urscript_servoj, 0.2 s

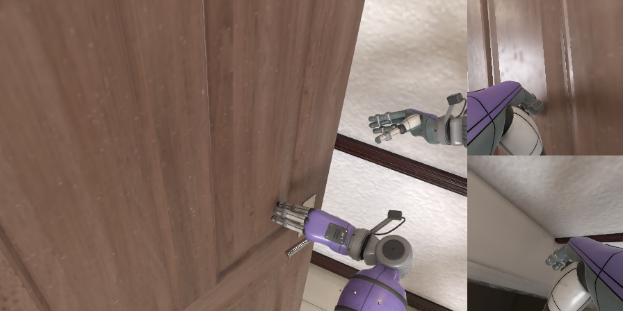R joints 126 69 -52 136 -115 100 -16, 493 -240 1204, 82 46 -33, 31 -85 -42, 96, tips 15 -12 123, 21 106 124, 4 106 125, -13 107 122. L joints 119 33 -73 127 20 -92 107, 566 11 1128, 64 -37 -67, -77 -34 -54, 96, tips 15 12 123, 19 -106 124, 4 -106 125, -13 -107 122. Torso joints 362. Camera 391 668 2104, 30 -58 -76, -89 -46 0
servoj([2.2065, 1.1961, -0.9077, 2.3663, -2.0114, 1.7511, -0.2798]) # right
rq_move(0) # right
set_thumb([0.015, -0.012, 0.123]) # right
set_index([0.021, 0.106, 0.124]) # right
set_middle([0.004, 0.106, 0.125]) # right
set_ring([-0.013, 0.107, 0.122]) # right
servoj([2.0709, 0.5799, -1.2713, 2.2193, 0.3452, -1.6057, 1.8754]) # left
rq_move(0) # left
set_thumb([0.015, 0.012, 0.123]) # left
set_index([0.019, -0.106, 0.124]) # left
set_middle([0.004, -0.106, 0.125]) # left
set_ring([-0.013, -0.107, 0.122]) # left
set_torso([0.362])

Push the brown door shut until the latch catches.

servoj([2.0896, 0.5319, -1.3066, 2.0593, 0.3391, -1.4910, 1.7604]) # left
set_index([0.021, -0.106, 0.124]) # left
